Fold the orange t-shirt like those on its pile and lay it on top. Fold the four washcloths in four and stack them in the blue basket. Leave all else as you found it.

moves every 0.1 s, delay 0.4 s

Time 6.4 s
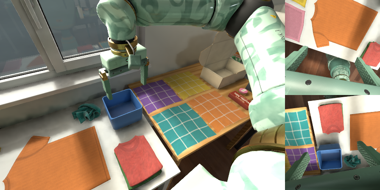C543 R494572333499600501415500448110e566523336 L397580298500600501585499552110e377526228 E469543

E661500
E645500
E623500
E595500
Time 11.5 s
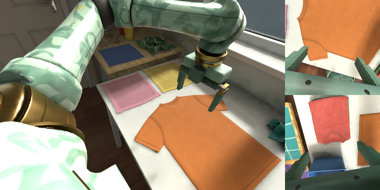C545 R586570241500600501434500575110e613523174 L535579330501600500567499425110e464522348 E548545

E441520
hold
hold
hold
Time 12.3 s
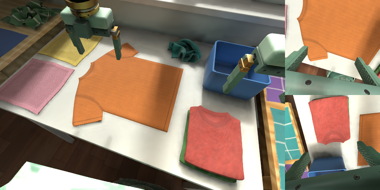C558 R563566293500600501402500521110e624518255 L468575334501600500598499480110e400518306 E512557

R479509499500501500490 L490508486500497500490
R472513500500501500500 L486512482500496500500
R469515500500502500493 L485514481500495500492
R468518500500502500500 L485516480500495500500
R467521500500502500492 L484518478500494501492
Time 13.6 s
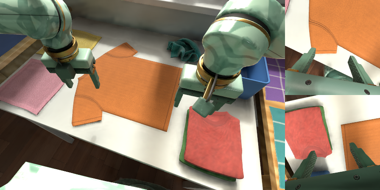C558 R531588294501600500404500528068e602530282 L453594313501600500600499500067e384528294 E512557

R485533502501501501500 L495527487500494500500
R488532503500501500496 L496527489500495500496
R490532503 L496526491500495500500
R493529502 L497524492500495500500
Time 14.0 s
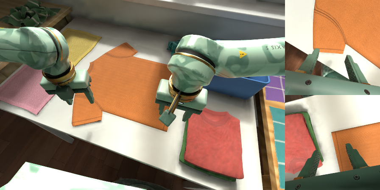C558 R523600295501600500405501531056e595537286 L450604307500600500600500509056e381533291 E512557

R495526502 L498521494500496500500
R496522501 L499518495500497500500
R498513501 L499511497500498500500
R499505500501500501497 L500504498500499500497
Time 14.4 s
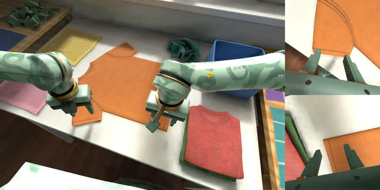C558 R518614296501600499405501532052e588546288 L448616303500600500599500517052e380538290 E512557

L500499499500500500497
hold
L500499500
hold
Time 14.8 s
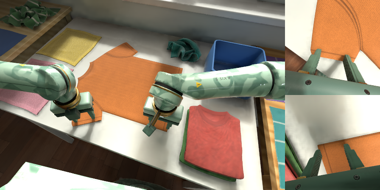C558 R516622297501600500405501532052e586552288 L448622301500600500598500521052e380542290 E512557

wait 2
R500502500 L500503500
R499505500 L500506500
R499507500 L500508499
R499508499 L500508500
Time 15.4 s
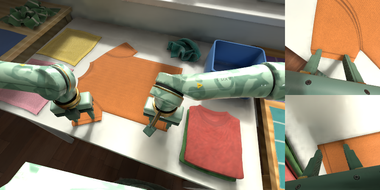C558 R516622297500600500405500532049e586552288 L448622301500600500598500521049e380542290 E512557

R499508499 L500507500
R499507500 L500506499
R499507500
L499506500
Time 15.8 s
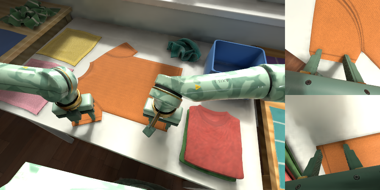C558 R516624297500600500405500532049e586553288 L448625301500600499598500521049e381543291 E512557

L499506500500500501500
hold
hold
hold
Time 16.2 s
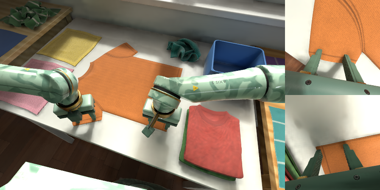C558 R516625298501600501405500533049e585554289 L448626302501600500598499521049e381544291 E512557

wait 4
R499505500 L499504500
R499503500499499500494 L499502500499500501495
R499502500
R499502500500500501493 L499502499500500501493
R498502500
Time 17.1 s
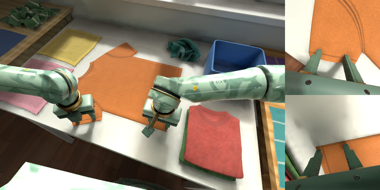C558 R516625297501600501405500533049e585554289 L448625302501600501598499521049e381544291 E512557

R498502500500500500494 L499502499500500500493
hold
R498502500500500500493 L499502500499500501494
hold
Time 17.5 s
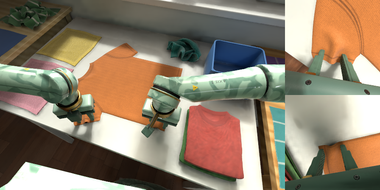C558 R515625297500600501405500532037e584554289 L448625301500600500598500521038e381544291 E512557

R498502500499500500494 L500502500500500500493
R498502500
R498502500500500500493 L499502499500500500494
hold
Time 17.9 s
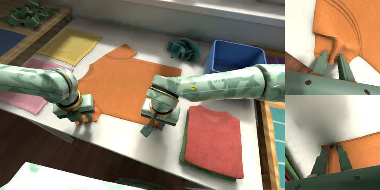C558 R514625298501600501405500532024e584554289 L448625301500600500598500521025e381544291 E512557

R499503500500500501494 L499502499500500501493
R498503501500500501494 L499502499500500501493
hold
R498502500
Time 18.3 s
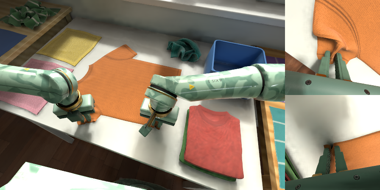C558 R514625298501600500405501532012e583554289 L448625301500600500598499521013e381544291 E512557

R498502500
L499502500499499500490
hold
L499502500500500500500
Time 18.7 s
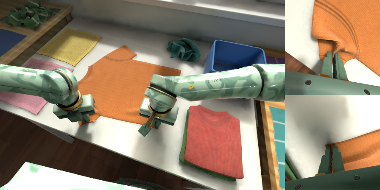C558 R513625298500600501405500532005e583554289 L448625301500600501598500521006e381544291 E512557

hold
hold
hold
R501498502497500500500e502503499 L501492503499504500500
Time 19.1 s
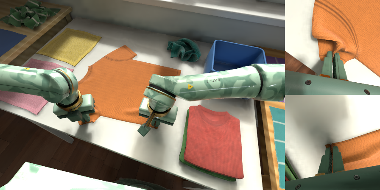C558 R513625298500600501405500532005e582554289 L448625302500600500598500521005e381544291 E512557

R501493504495500501500 L502482507497507500500
R502489505495500502500 L504476510497509500500
R503487505495500502500 L505475512497509500500e504484506
R502488506495501502500 L505477514497509500500
R502489507495501501500 L506478517497509500500
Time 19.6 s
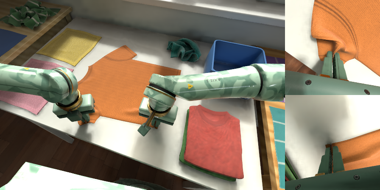C558 R513625298500600499405500532005e582554289 L448624302500600500598500519005e381543291 E512557

R503490508495500501500 L507479519497510500500
R503490509495499502500 L507481520497510500500
R504491509495500502500 L508483521497509500500
R504492510495500502500 L508485522497509500500
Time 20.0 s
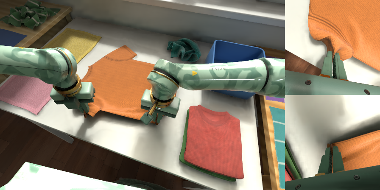C558 R514620301497600492405500532005e584552289 L450614307500600495600500506005e382537293 E512557

R504494510495500502500 L509488523497509500500
R504494511495500502500 L509490524497509500500
R504495511495500501500 L509492525498509500500
R503497511495500501500 L509494525498509501500
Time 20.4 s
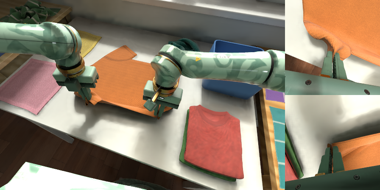C558 R515616304495599484405500532005e585550289 L453606316499600491600500492005e387533297 E512557

R503498511495500502500 L509498525498510501500
R504499511495500502500 L509501525498510501500
R505500511496500501500 L508503525498509501500
R504501510496500501500 L508504523498508501500
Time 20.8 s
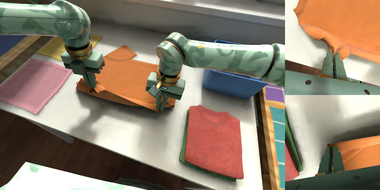C558 R517613309492597476405500532005e584549290 L456602326497599487598500479005e393531303 E512557

R502501506 L505503514499505500500
L502501505500502500500
R500500499
hold
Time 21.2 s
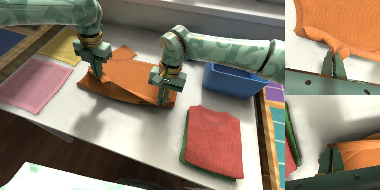C558 R518613315490594469405500532005e582548291 L461602338493598483593500464005e405533311 E512557

hold
hold
hold
hold
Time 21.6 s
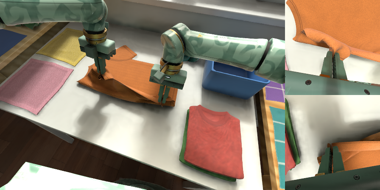C558 R519613316489594467405500532005e581549291 L462603341493598483592500461005e407533311 E512557

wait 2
R500500499499501501500
R499500497497502501500 L500502500498501501500
R499501495494502502500 L500505501496502502500
R498503494491503503500 L501508502494502503500
R498504493490504504500 L501509503493502503500
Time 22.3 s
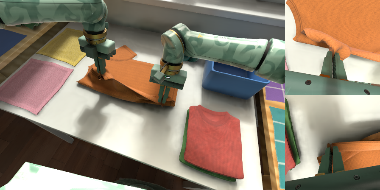C558 R519613316489594467405500532005e581549291 L462603341493598483592500461005e407533311 E512557

R498503491489504505500 L502510503493502503500
R498502491489504505500 L501510503493502504500
R498503491489505505500 L501510503493502504500
R498503492490505504500 L501510502493502503500
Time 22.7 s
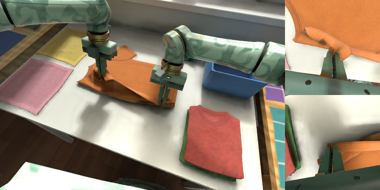C558 R518615313483589457407500537005e580552290 L462606342488596475591500459005e412535313 E512557

R499503493491504503500 L501509501494502503500
R498502494493502503500 L501506501496502502500
R499501496496501502500 L501503501498501501500
hold
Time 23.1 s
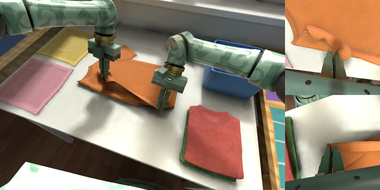C558 R517616310475580446409499542005e580555289 L462610343483593466590500457005e418537316 E512557

hold
hold
hold
hold
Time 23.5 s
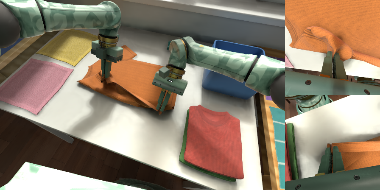C558 R517617308470574440411500545005e580558289 L463612344480590461589500455005e424540317 E512557

R501500503 L500500501
R502500506 L500501503
R503499509501500499500 L500503505
R503499510502500499500 L500503506
R503499511 L500503506
R503500511501500499500 L500503505
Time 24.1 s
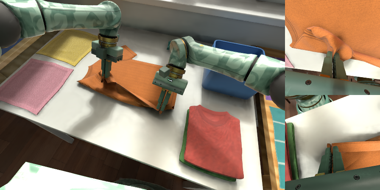C558 R517617309470575440411500545005e579558289 L463613344480590461589500455005e424540317 E512557

R503500510501500499500 L500503505
R502500508502500500511 L500502504
R501499504 L501500502
hold
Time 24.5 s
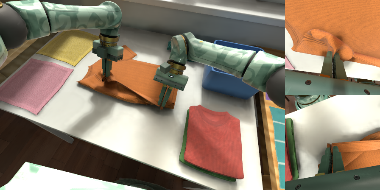C558 R519617314471576442411500545005e576556290 L463614347480590461589500455005e427542318 E512557

hold
hold
hold
L499499500499500500500
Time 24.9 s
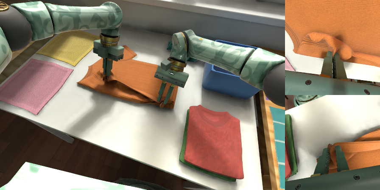C558 R519617317471577443411500545016e575556291 L463615348480590461589500455005e428543318 E512557

hold
L500500499
R500500500500500500503
R502498503501500499500
R504496508502500498508
R506494513504500498500
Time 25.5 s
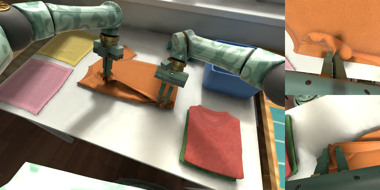C558 R519617317471577443411500545016e575556291 L463615349480590461589500455005e429543318 E512557

R506493516506500497509
R507492516507500497500
R507492515508500496507
R508492515508500496500
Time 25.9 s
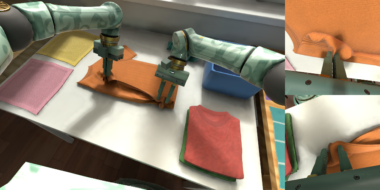C558 R520616319472578444411500545024e574554291 L463615348480590461589500455005e429543318 E512557

R507493512508500496505
R506493510507500496500
R504494507506500497500
R502496504504500498500
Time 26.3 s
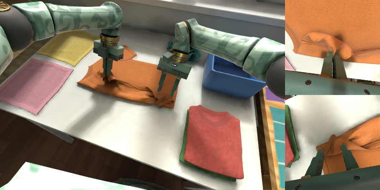C558 R523613325476584452411500545040e574550292 L463615348480590461589500455005e429543318 E512557

hold
R500499500501500500500
hold
hold
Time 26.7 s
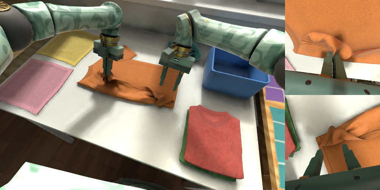C558 R526610330481590461411500545045e575546292 L463615348480590461589500455005e429543318 E512557

R500499498501502499500
R499498496503505499500
R497496494504507499500
R496496493505509499500
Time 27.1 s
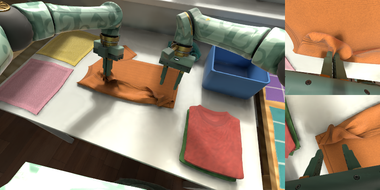C558 R526610330481591463411500545045e576546292 L463615348480590461589500455005e429543318 E512557

R496497493506510498500
R496497493506510498500e517505494
R496496492506511498500
R496496492507512498497
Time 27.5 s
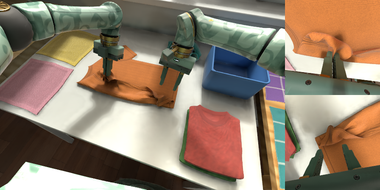C558 R525609329480592467414499550045e580546291 L463615348480590461589500455005e429543318 E512557

R496497492507513498500
R495498491507513497500
R495497491508514497500
R495497492508514497500
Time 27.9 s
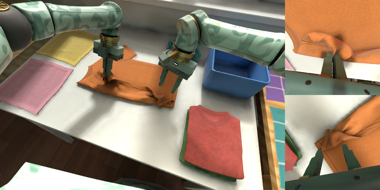C558 R523608326479595479422497563045e587547289 L463615348480590461589500455005e428543318 E512557

R495498492508515497500
R495499492508515497500
R495499492509516497500
R495498492509516497500
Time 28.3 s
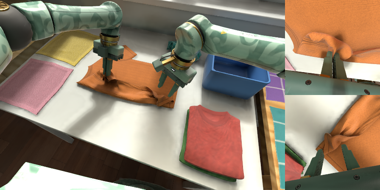C558 R521607323480598494436492576042e592548286 L463615348480590461589500455005e428543318 E512557

R495498493509516497500
R494499493509516497500
R494500493510516497500
R494500494510516498500
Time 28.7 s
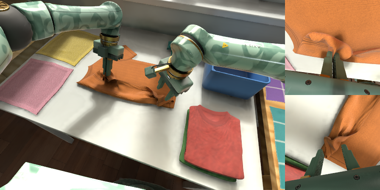C558 R519606319485598512456483588042e594548286 L463615348480590461589500455005e428543318 E512557

R494500494510516498500e485494507
R494501494509516498500e482488509
R493501494509516499500e478485510
R493502495509516499500e475486509
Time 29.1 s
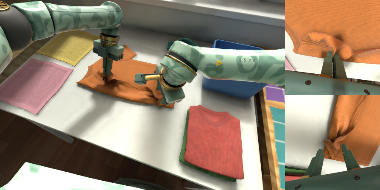C558 R517606317493596526475473593042e591548287 L463615348480590461589500455005e428543318 E512557

R494502495509515499500e472486508
R494503495509515499500e470485508
R495504496509515499500e469487507
R495504497509514498500e468488505
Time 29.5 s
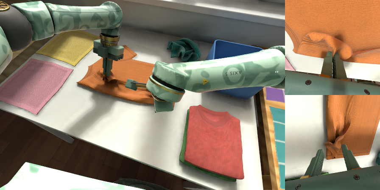C558 R514607315503592540496460592042e584543291 L463615348480590461589500455005e428543318 E512557

R496504497508513498500e467489503
R497505496508513499500e469491502
R497505498507513499500e471493501
R498505499507511499500e473494500
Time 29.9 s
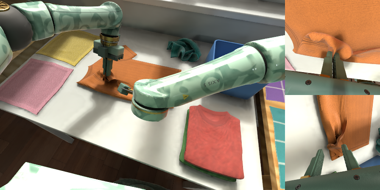C558 R512608313514586550515448584042e571538294 L463615348480590461589500455005e428543318 E512557

R499505499506510499500e476495499
R499506498505509499500e479499498
R500511500504506500500e485505498
R501519501
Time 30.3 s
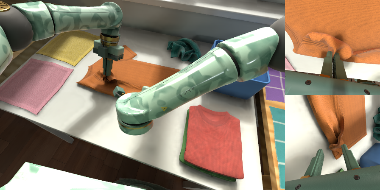C558 R510611312526579556529439573042e558534295 L463615348480590461589500455005e429543318 E512557

R501518501
R500508501
hold
hold
